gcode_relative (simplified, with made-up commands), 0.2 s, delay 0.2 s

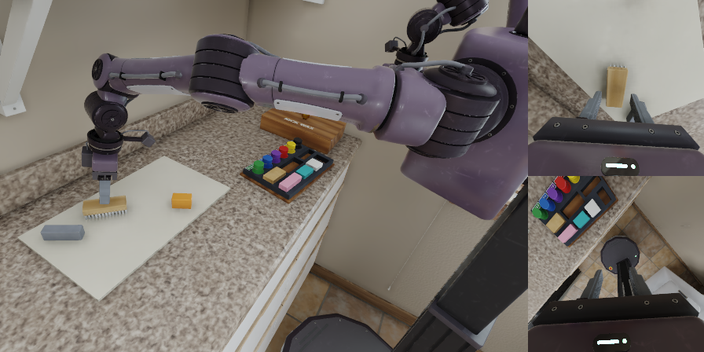R 268 -78 291, 0 0 -100, -39 -92 0, 48. L 594 542 77, 6 16 -99, -94 34 0, 52. Base. Camera -37 670 577, 56 -59 -59, -65 -75 13

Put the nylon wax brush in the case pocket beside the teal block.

T2 G91 G1 X0.7 Y0.1 Z-16.0
